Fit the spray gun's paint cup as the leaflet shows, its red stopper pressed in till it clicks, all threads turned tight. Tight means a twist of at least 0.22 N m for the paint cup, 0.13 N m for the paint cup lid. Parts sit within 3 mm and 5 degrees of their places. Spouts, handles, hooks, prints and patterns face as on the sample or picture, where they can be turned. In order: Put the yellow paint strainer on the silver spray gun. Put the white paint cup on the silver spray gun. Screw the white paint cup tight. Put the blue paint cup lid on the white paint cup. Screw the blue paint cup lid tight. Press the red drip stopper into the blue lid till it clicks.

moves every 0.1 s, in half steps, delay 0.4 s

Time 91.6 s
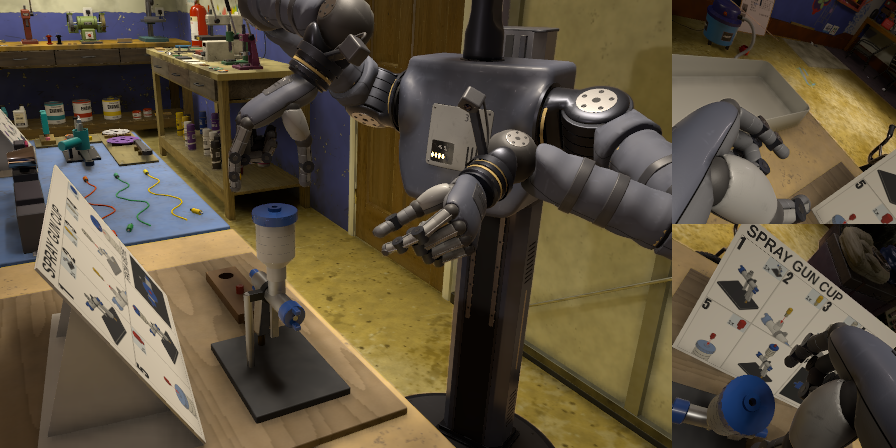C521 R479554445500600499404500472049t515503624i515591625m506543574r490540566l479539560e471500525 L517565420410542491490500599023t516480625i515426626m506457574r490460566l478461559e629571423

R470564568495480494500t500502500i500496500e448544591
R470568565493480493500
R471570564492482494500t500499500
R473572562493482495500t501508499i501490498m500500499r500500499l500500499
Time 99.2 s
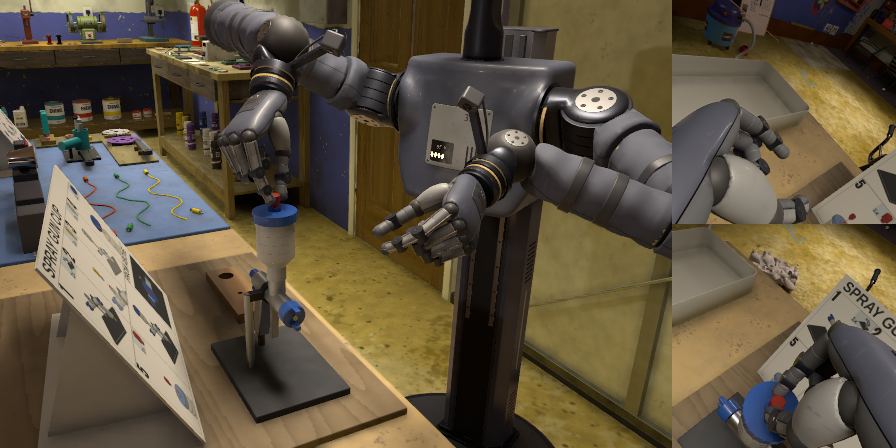C521 R481558441523595480439498421003t515533624i516556626m506545563r490543556l478542551e453510545 L517565420410543491490500599023t516480625i515426626m506457574r490460566l478461559e629571423

R500504500t502518494i503482492
R500506500t504525491i505476489
R500514500i505475488
R500520500t504525490
R500526500t503525490
R500532500
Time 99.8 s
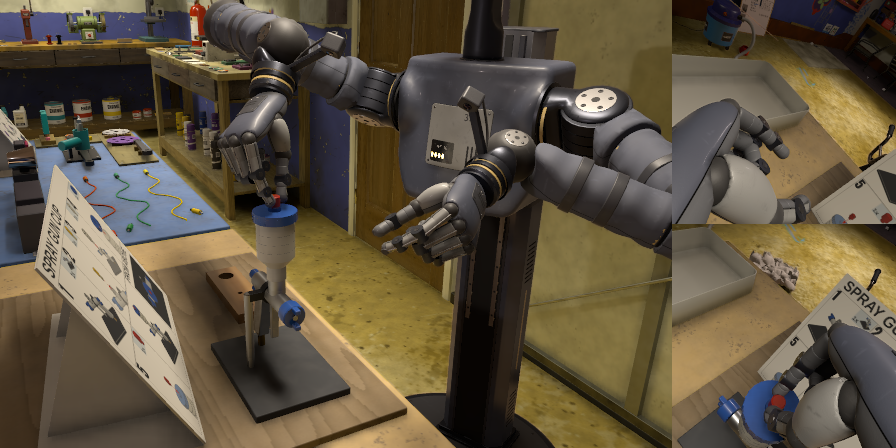C521 R481559441523595480439498421002t515533624i516556626m506545563r490543556l478542551e452511545 L517565420410543491490500599023t516480625i515426626m506457574r490460566l478461559e629571423

R500532500
hold
R499530499506500500500
hold
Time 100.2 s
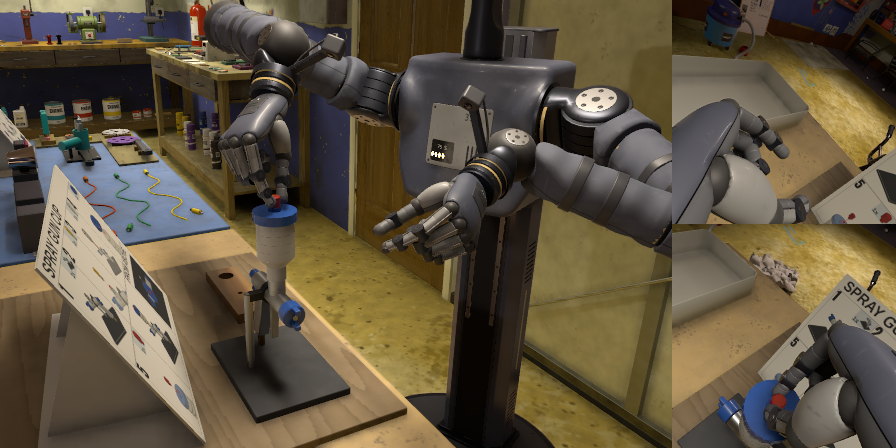C521 R481559441523595479439497421001t516534624i516555625m506545563r490543556l478542551e452511545 L517565421410542491490500599023t516480625i515426626m506457574r490460566l478461559e629571423

Rt502527489i506471485
R499534499t503531486i507467482
R499540499t503532485i507467481
R500546500
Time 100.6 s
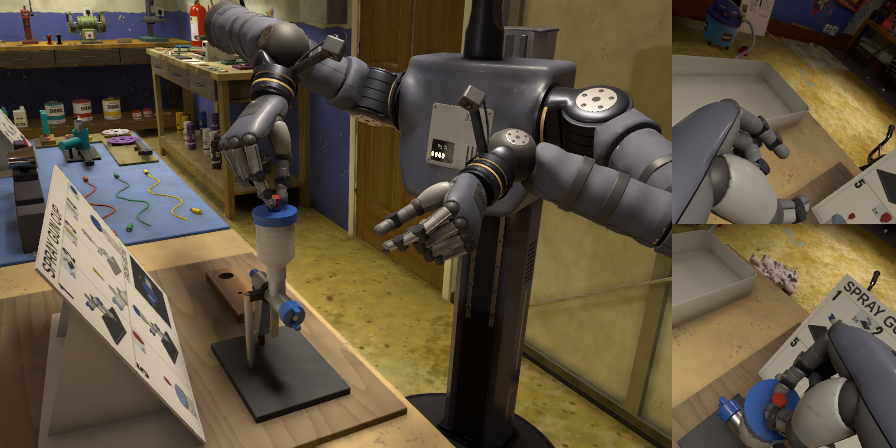C521 R481559441523595479439497421001t517534624i516556626m506545563r490543556l478542551e452512545 L517565421410542491490500599023t516480625i515426626m506457574r490460566l478461559e629571423

R500550500i507467481
R500550497
R500550497
hold
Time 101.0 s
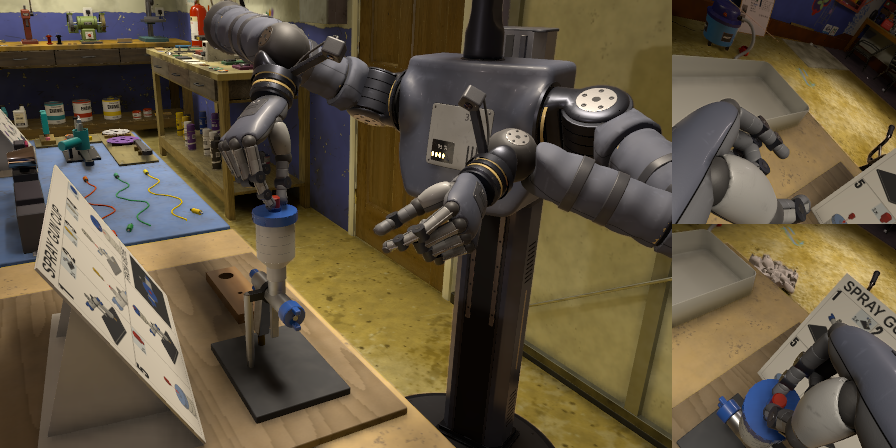C521 R481560441522595478439496421001t517534623i516555625m506545563r490543556l478542551e452512545 L517565421410542491490500599023t516480625i515426626m506457574r490460566l478461559e629571423

hold
R501526499t501517494i503482492
R501506499507498499500t500501500i500499500
R501504499t500498500i500501500e504492499
R500502500503498500500t501498500i500502500
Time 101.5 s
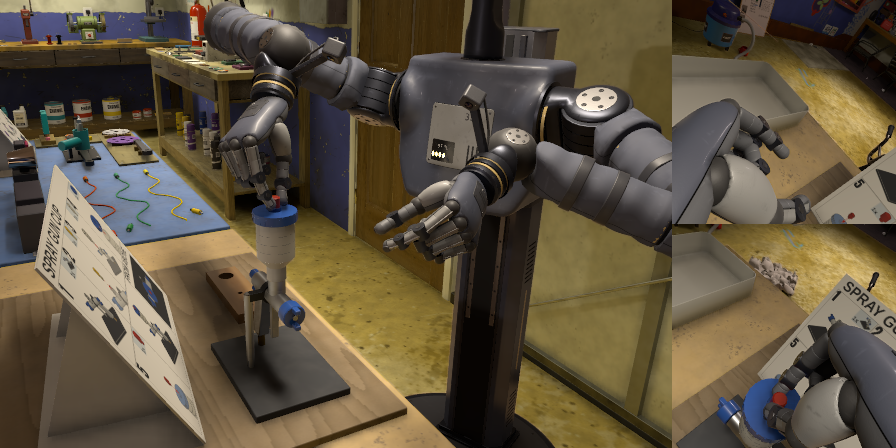C521 R481560441522595478439496421001t517535623i516555625m506545563r490543556l478542551e451512545 L517565421410542491490500599023t516480625i515426626m506457574r490460566l478461559e629571423

R500494503t501497500i500503500
R497484503t500493500i500510499m500500502r500499502l500499501
R494470505t499488501i499517499m500501504r500497503l501497503
R491458508t498491501i499513500m500500505r500498506l501498505
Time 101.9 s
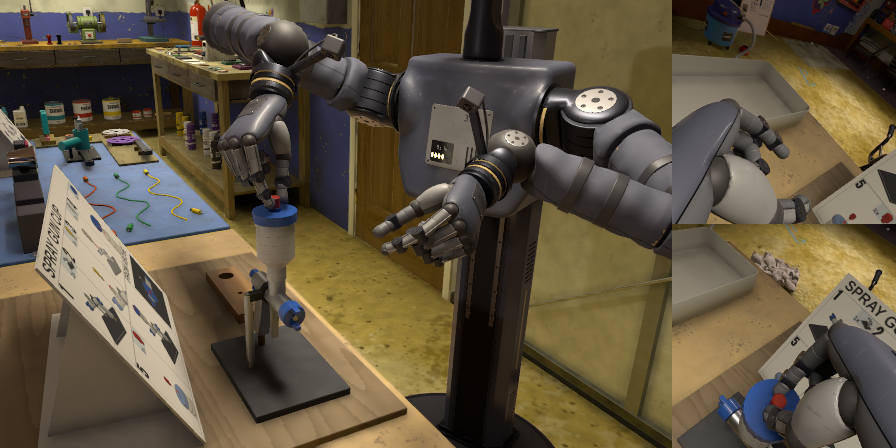C521 R481559441523595480440498420004t516532624i516557626m506545563r490543556l478542551e452511545 L517565420410543491490500599023t516480625i515426626m506457574r490460566l478461559e629571423

R490448509i499506500m500498508r500499504
R488440511m500498507
R487434512i500499500r500500502l500500502e508478517
R487432512e509478516
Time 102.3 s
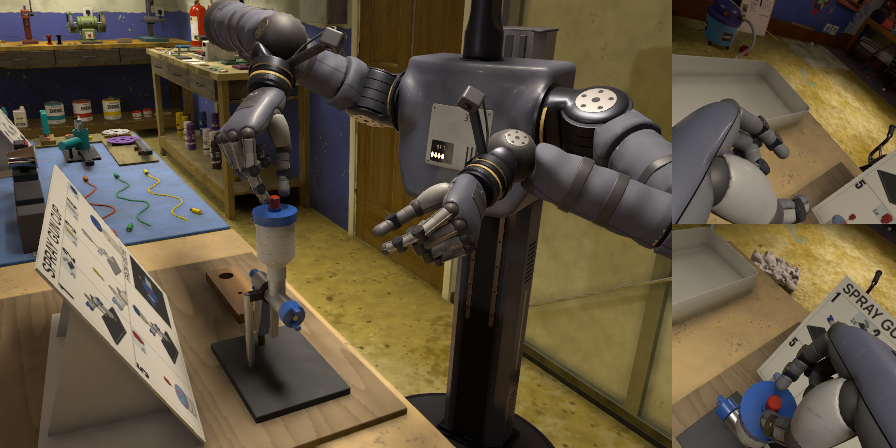C521 R480556441523595481440498420016t517525624i516568625m506545565r490541558l478540552e452510546 L517565420410543491490500599023t516480625i515426626m506457574r490460566l478461559e629571423

R488440511r500500502l500500502e508482512
R491456508m500500501r500500502
R496478504r500500502l501500502
R499492501r500500502
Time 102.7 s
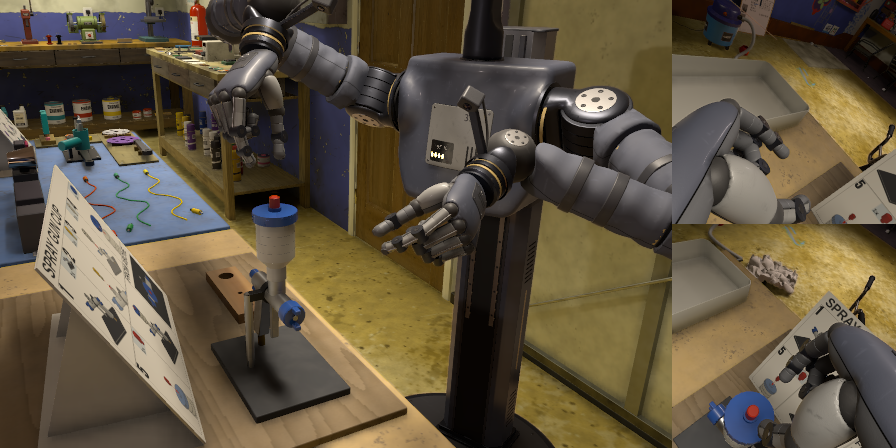C521 R477543444523596481440498420023t515520625i515574625m506543573r490540562l479539556e453506549 L517565420410543491490500599023t516480625i515426626m506457574r490460566l478461559e628571423

hold
hold
hold
hold
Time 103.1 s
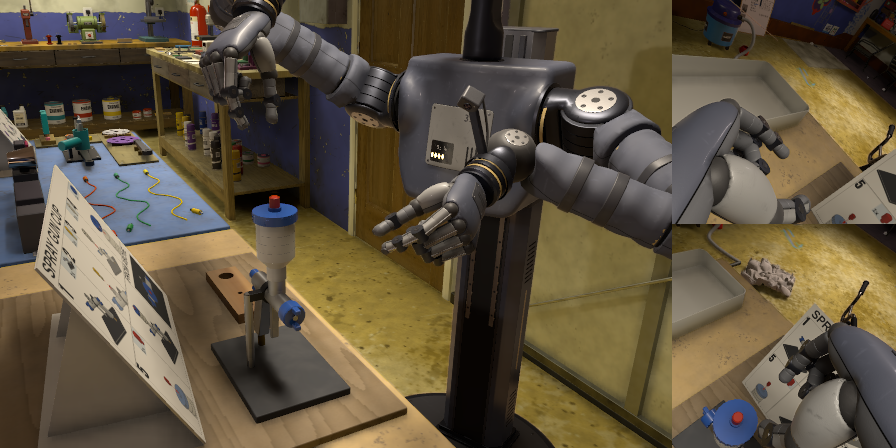C521 R476533445523596481440498420023t515520625i515573625m506543574r490540565l479539559e455504550 L517565420410543491490500599023t516480625i515426626m506457574r490460566l478461559e628571423

R500502500
hold
hold
hold
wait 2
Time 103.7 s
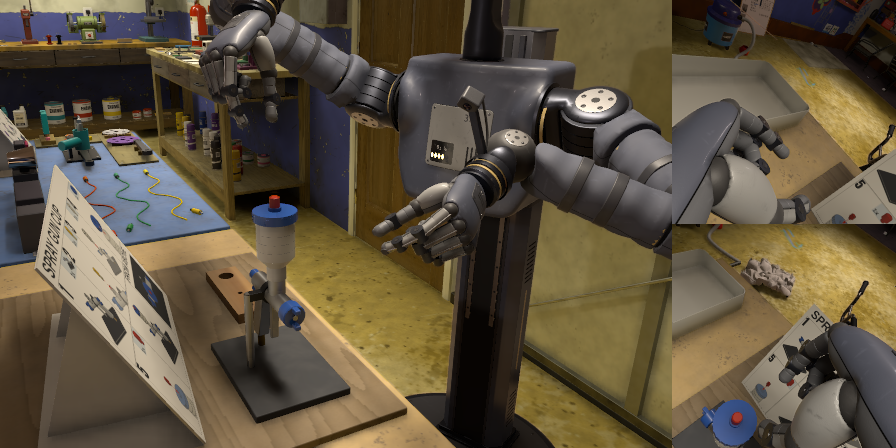C521 R475533445523596481440498420023t515520625i515573625m506543574r490540566l479539560e455504550 L517565420410543491490500599023t516480625i515426626m506457574r490460566l478461559e628571423

hold
hold
hold
hold
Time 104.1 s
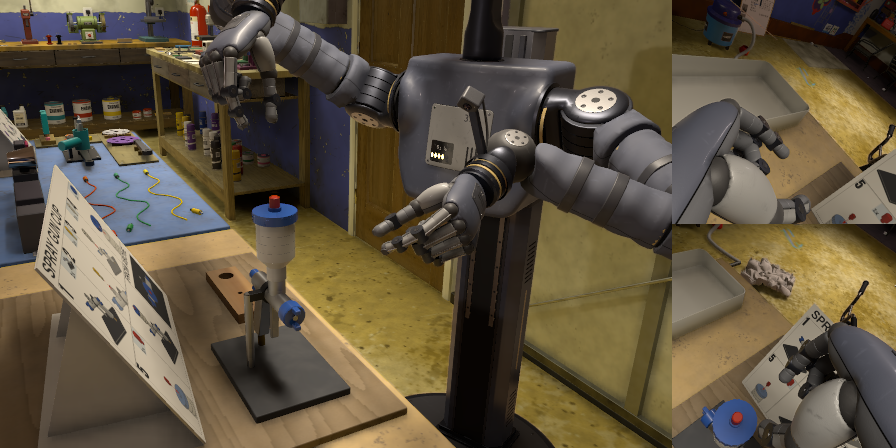C521 R475533445523596481440498420023t515520625i515573625m506543574r490540566l479539560e455504550 L517565420410543491490500599023t516480625i515426626m506457574r490460566l478461559e628571423

hold
hold
hold
hold
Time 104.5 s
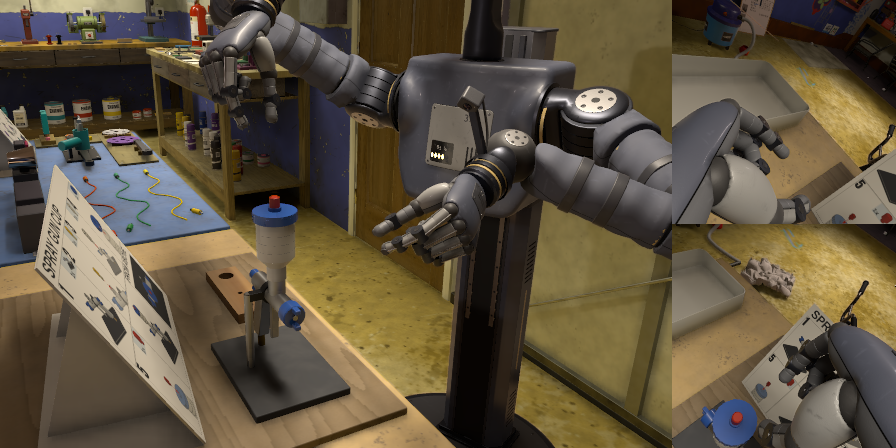C521 R475533445523596481440498420023t515520625i515573625m506543574r490540566l479539560e455504550 L517565420410543491490500599023t516480625i515426626m506457574r490460566l478461559e628571423

done
